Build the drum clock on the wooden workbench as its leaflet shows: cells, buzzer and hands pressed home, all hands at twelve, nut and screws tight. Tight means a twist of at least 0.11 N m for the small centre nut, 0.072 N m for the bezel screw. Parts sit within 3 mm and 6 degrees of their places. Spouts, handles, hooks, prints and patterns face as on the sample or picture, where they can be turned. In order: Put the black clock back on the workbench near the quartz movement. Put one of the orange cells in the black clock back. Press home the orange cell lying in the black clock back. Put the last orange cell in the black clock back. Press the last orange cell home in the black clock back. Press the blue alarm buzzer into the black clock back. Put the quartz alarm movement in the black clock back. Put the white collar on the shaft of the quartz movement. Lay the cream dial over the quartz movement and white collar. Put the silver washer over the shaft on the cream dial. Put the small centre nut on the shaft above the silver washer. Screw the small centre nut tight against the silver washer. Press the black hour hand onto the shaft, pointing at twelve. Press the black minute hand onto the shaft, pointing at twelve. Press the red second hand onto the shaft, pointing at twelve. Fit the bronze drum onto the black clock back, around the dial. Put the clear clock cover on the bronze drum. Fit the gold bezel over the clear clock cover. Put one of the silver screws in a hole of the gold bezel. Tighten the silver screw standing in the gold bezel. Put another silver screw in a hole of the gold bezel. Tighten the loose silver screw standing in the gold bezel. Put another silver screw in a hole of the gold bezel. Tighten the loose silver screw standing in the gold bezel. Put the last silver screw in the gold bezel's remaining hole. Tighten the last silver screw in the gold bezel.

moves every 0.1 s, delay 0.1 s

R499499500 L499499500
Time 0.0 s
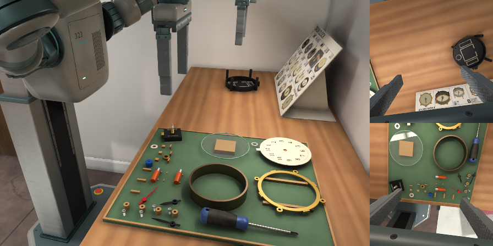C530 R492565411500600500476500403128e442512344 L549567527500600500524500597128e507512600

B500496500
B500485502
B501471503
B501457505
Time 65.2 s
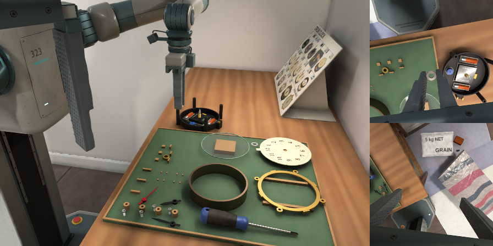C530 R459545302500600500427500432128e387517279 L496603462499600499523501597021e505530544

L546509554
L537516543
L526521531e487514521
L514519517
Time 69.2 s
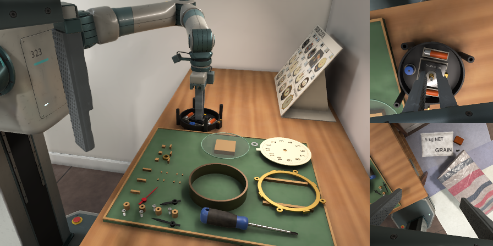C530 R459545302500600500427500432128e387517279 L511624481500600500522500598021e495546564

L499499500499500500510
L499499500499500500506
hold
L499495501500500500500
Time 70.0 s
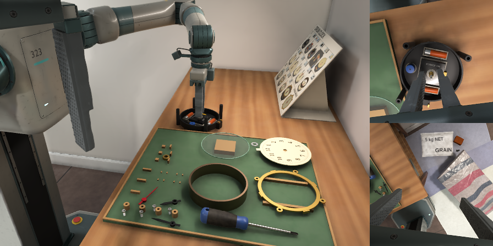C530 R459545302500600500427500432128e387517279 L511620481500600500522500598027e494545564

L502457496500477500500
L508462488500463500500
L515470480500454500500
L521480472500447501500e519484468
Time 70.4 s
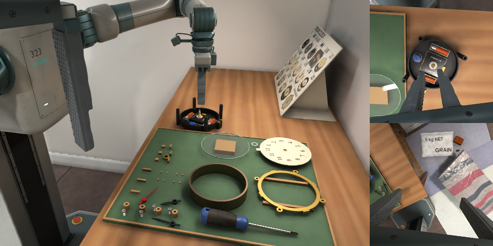C530 R459545302500600500427500432128e387517279 L512607479500600500494500600027e494538563

L524488467500445501500e521486464
L525493465500444500500e521488462
L525497465500444500500e520491462
L526498465500444499500e519493461
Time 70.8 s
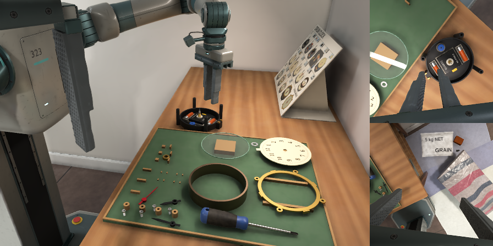C530 R459545302500600500427500432128e387517279 L520603468499600500438499578027e501533553

L526499465500444499500e517492462
L526499465500444499500
L526499465500444499500
L526499464499444499500
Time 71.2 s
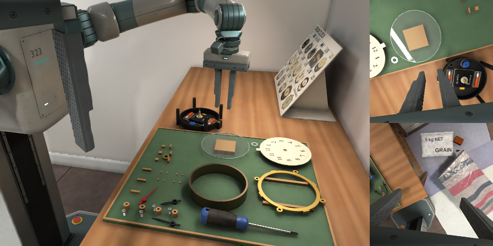C530 R459545302500600500427500432128e387517279 L529603456499600500403499526027e507530540

L525500464499444499500
L525500465500444500500
L525501465500444500500e510495457
L526503466500444499500
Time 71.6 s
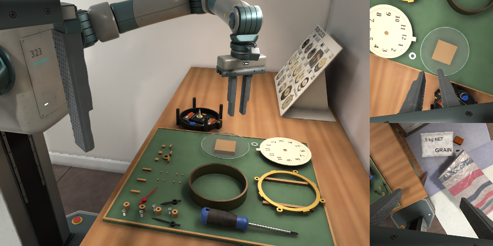C530 R459545302500600500427500432128e387517279 L538603445499600500407499464027e511529527

L525507466500444499500
L523515469500445499500
L520523473500445499500
L515529481500449499500
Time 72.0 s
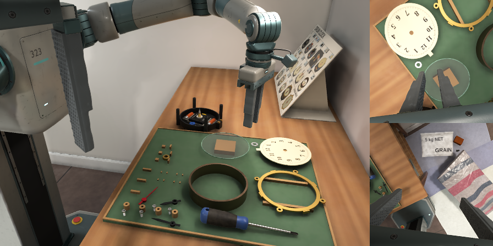C530 R459545302500600500427500432128e387517279 L546606433499600500446500416027e514528513

L510532488500454499500
L505528494499469499500
L502521498499483499500
hold
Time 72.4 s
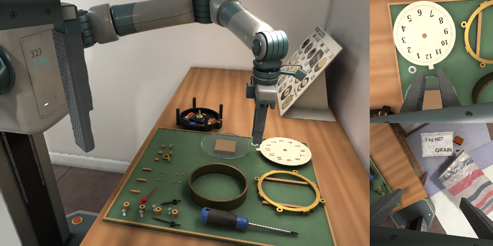C530 R459545302500600500427500432128e387517279 L550616429499600500491500400027e515533506

L499505500
hold
hold
L499499501
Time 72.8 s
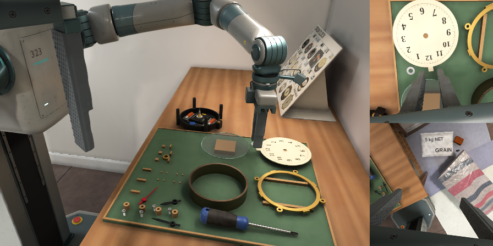C530 R459545302500600500427500432128e387517279 L550618429500600500494500400027e516535506

hold
L499500501500500500493
L499503501
L499506501
L499508501
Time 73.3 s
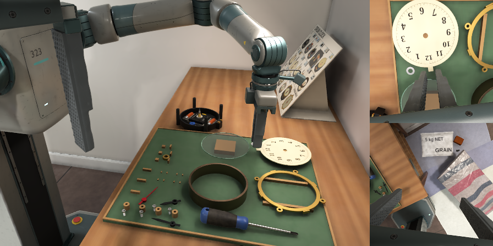C530 R459545302500600500427500432128e387517279 L549619429500600500494500400020e516535506

L499508501
L499508501e501503495
L499507501
L499506501
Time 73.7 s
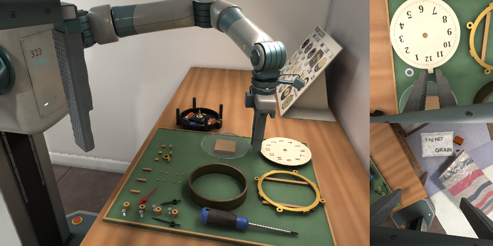C530 R459545302500600500427500432128e387517279 L549622429500600500494500400020e516536505

L499504501
hold
hold
hold
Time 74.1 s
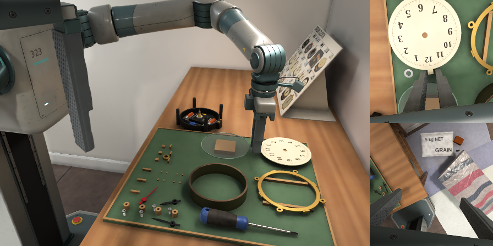C530 R459545302500600500427500432128e387517279 L549624429500600500494500400020e516536505

L499500502500501500480
hold
hold
L499499501
hold
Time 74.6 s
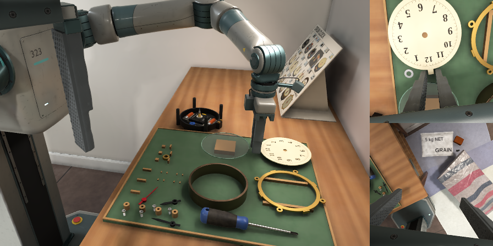C530 R459545302500600500427500432128e387517279 L549624429500600500493500400019e516537505

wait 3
L500498501
L500495501
L499490501
L499482501
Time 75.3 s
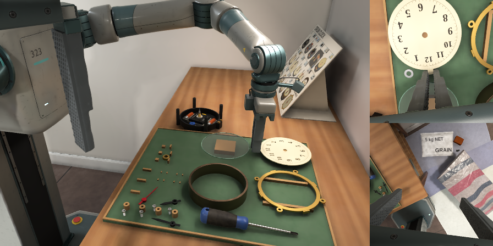C530 R459545302500600500427500432128e387517279 L549624429499600500493500400011e516536505

L499474501500501499500
L499469501500511499500
L499467502500523500500
L497469506500538500500
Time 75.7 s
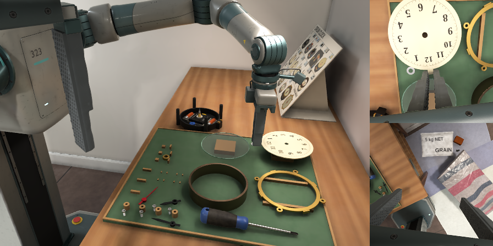C530 R459545302500600500427500432128e387517279 L549617429500600500490500400011e515533506

L495471510500548501500
L492476515500555500500
L489480520500557500500
L488485523501558500500
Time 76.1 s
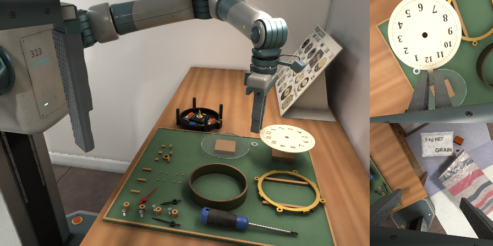C530 R459545302500600500427500432128e387517279 L548607431500600500445500417011e515530509

L487489526501558500500e496499524
L486493527501559501500e496500524
L486495527501559501500
L485496527500559501500
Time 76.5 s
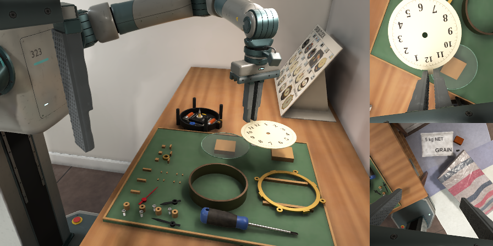C530 R459545302500600500427500432128e387517279 L544604439500600501405501468011e513529517

L485498527500558500500
L485499528500558500500
L486499528500558500500
L486499528501558500500e492505528
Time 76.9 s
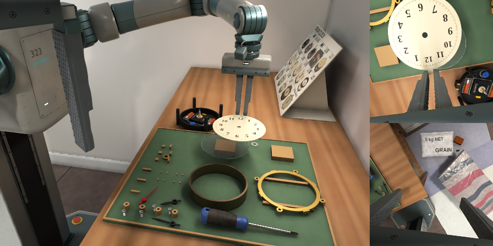C530 R459545302500600500427500432128e387517279 L540603447501600501406501533011e511531527

L486499527501558500500e492505526
L485499527501558500500e491505527
L485500528500559500500e490506528
L485501528500559500500
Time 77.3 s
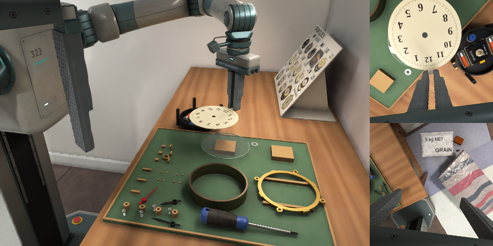C530 R459545302500600500427500432128e387517279 L535603456502600501445500584011e508532536

L486503528500559500500
L486505527500558500500
L486507526500556500500
L488511522501547500500e490510522
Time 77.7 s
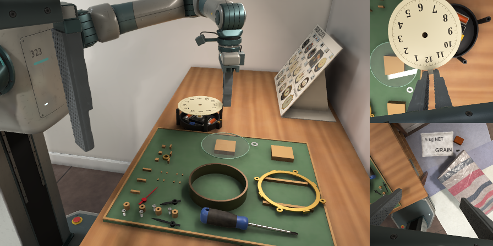C530 R459545302500600500427500432128e387517279 L531604464503600499509500600011e505535546

L491513517501535500500e493509515
L494512510501521500500e497507507
L497510505e499507504
Le500504501
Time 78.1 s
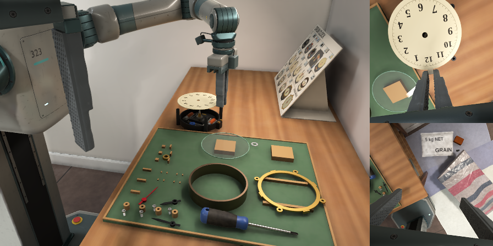C530 R459545302500600500427500432128e387517279 L528608470502600499551500586011e502538553

L499504501
hold
hold
hold
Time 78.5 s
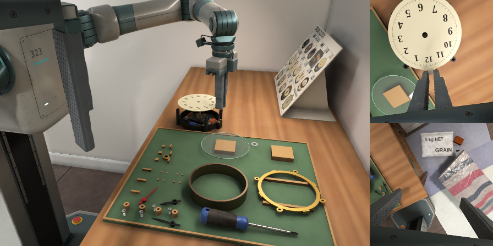C530 R459545302500600500427500432128e387517279 L527610471502600499554499584011e502540553

hold
L501503499499500500500
L503506498499500499500
L503511498
L502513499499500499500
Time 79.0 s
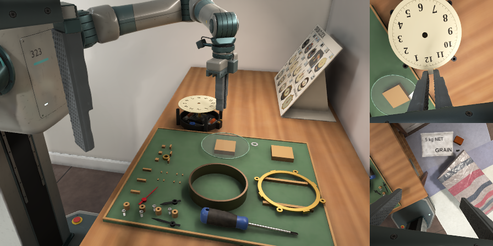C530 R459545302500600500427500432128e387517279 L528611470503600499554500584011e502540553

L500516500
L500516500
L500515500
L500512500
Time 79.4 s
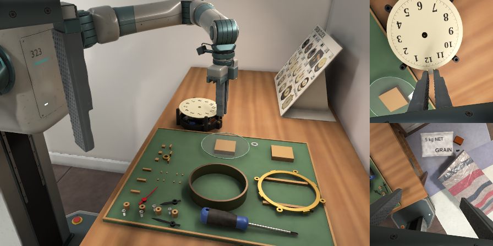C530 R459545302500600500427500432128e387517279 L529616470503600498554500584011e502543552

L499508501
L499504502
hold
L499500501
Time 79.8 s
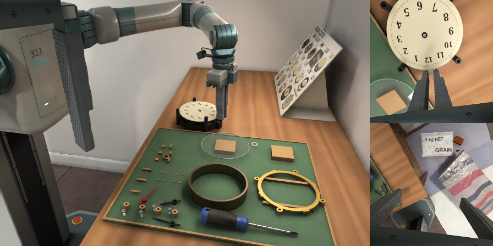C530 R459545302500600500427500432128e387517279 L529619470503600498554500584011e502545553

L499500500
hold
L499500500
hold
L500500501
hold
L499501501
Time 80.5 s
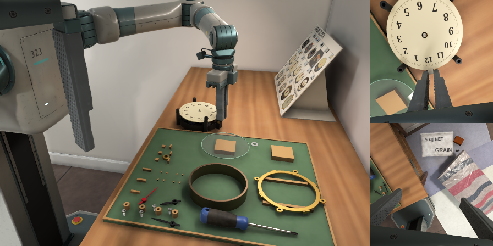C530 R459545302500600500427500432128e387517279 L529619470503600498554500584011e502545552

L499502501
L498503501
L499504501
L499504501
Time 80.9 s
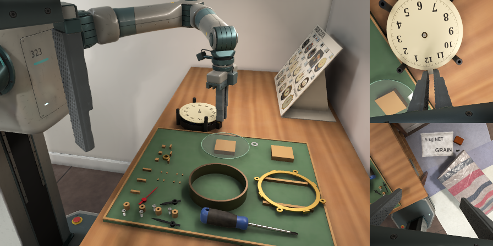C530 R459545302500600500427500432128e387517279 L529620470503600498554500584011e502546553

L499504501
hold
hold
hold
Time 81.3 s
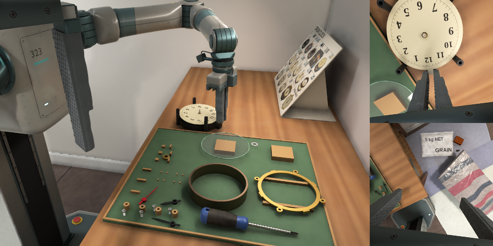C530 R459545302500600500427500432128e387517279 L529622470503600498554500584011e502546552

hold
hold
L499500501500500500510
L499500501500500500507
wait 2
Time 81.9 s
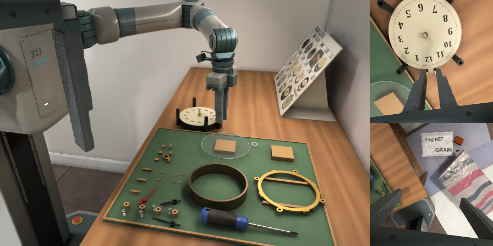C530 R459545302500600500427500432128e387517279 L529622470503600498554500584020e502546552

L500498501
L500494501e500494500
L500484501
L499471501
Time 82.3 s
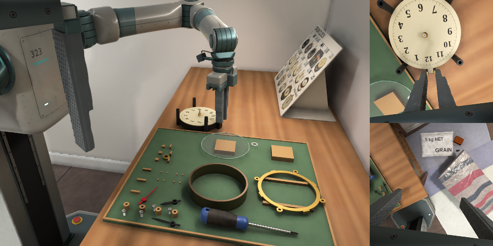C530 R459545302500600500427500432128e387517279 L529621470503600498554500584018e502546552

L501462498500498500500
L504459494500494500500
L514462484500489501500
L526470471500484501500
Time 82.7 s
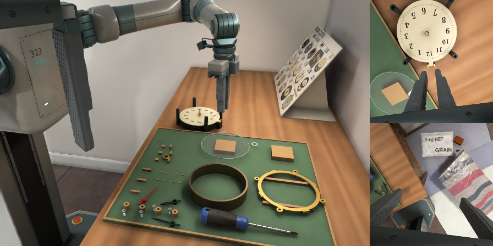C530 R459545302500600500427500432128e387517279 L530609468504600498551500586018e502540552

L537481458501481502500e523487447
L543491449501479502500e525492437
L544503448501479502500e524499433
L541515452500479501500e520508439
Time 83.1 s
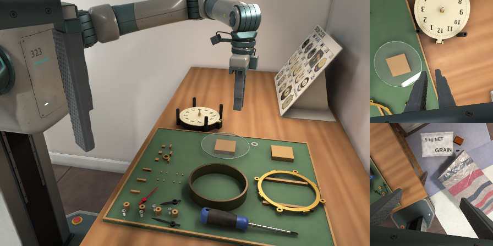C530 R459545302500600500427500432128e387517279 L542604455501600499531500595018e509536538

L533527462500481500500
L523535474500484500500
L514535485499488500500
L506529493
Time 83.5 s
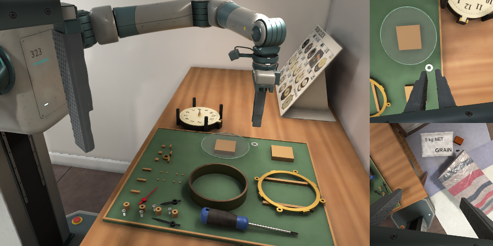C530 R459545302500600500427500432128e387517279 L552612443499600500511500599018e514539520

L502519498499497499500
hold
hold
hold
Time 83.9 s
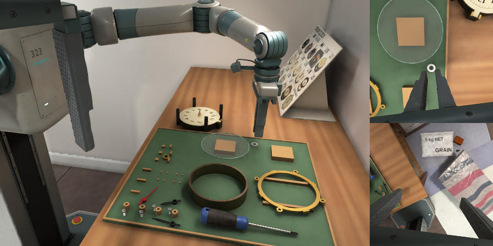C530 R459545302500600500427500432128e387517279 L553618441499600499507501600018e515544518

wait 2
L497503502500500500511
L495508503501500500500
L495515503
L496519502
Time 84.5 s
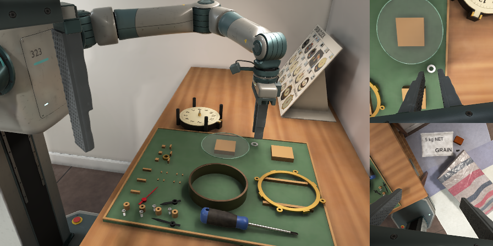C530 R459545302500600500427500432128e387517279 L553619442500600500507500600029e515544518

L497519501
L498516500
L499511500
L500508501
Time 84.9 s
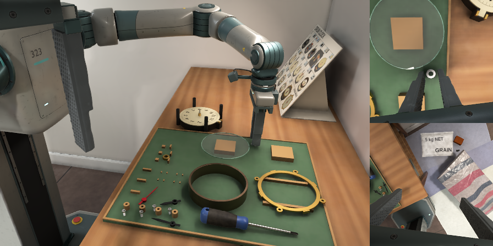C530 R459545302500600500427500432128e387517279 L552626442499600500507500600029e515548518

hold
L499502502
hold
L499501501
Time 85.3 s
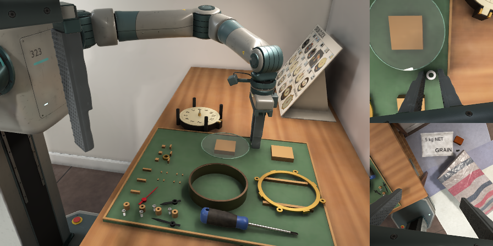C530 R459545302500600500427500432128e387517279 L552627442500600500507500600029e515549518

hold
hold
L499501501500500500489
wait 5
L499499502
L499494502
L499483501
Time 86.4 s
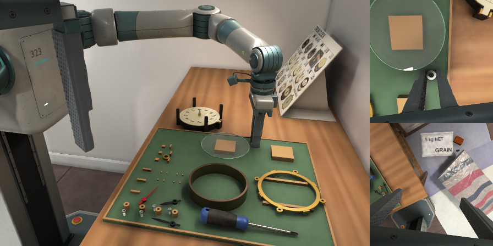C530 R459545302500600500427500432128e387517279 L552627442500600500507500600021e515549518

L499466501
L496452504
L491444510e495468511
L480447520500499500500
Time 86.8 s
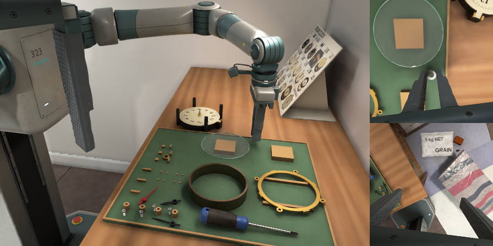C530 R459545302500600500427500432128e387517279 L552619442500600500507500600021e515544519

L468457533
L457472544
L449485552500499501500
L445494556
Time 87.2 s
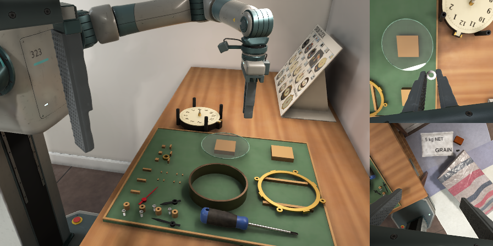C530 R459545302500600500427500432128e387517279 L544604450501600500506500600021e511535530

L443498557500498501500e472499561
L444502556
L446506553
L455512546
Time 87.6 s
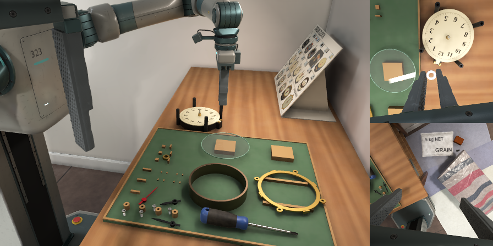C530 R459545302500600500427500432128e387517279 L526603468501600500505500600021e502535550

L466519534
L479521522
L489518511501499501500
L495511505
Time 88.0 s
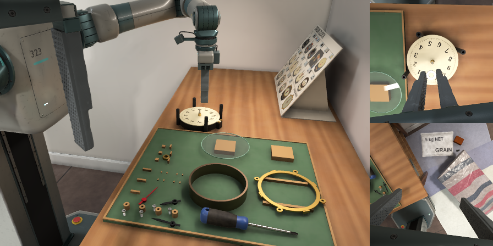C530 R459545302500600500427500432128e387517279 L514608480500600500504500600021e494538563

L498506501
hold
L499502501
L499501501
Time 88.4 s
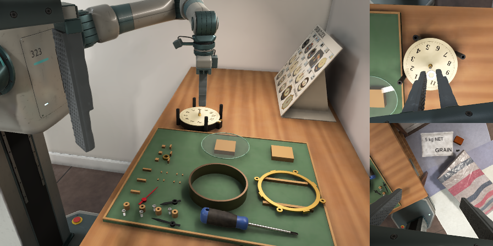C530 R459545302500600500427500432128e387517279 L513611481500600500503500600021e494540564

hold
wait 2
L498500500
L497501500
L495503500
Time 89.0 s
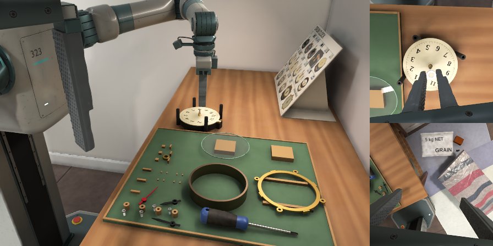C530 R459545302500600500427500432128e387517279 L513612481500600500503500600021e494540564

L495504500
L495505500
L495505500
L496506500499500500500
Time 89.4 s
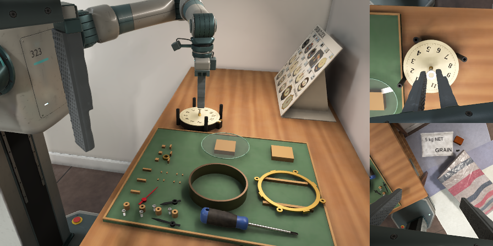C530 R459545302500600500427500432128e387517279 L511613481500600500503500600021e494541564

L497506500
L499506501
L499506501e501501498
L500506501e501499498
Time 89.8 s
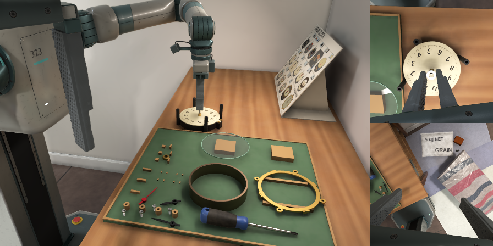C530 R459545302500600500427500432128e387517279 L511615481500600500503500600021e494542564

L499506500e501500499
L499506500
L499507501
L499507501
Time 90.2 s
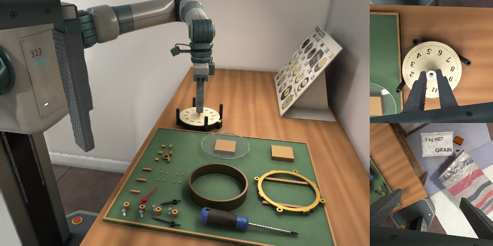C530 R459545302500600500427500432128e387517279 L511617481500600500503500600021e494542564

L499507501
L499506501
L499506501
L500506500
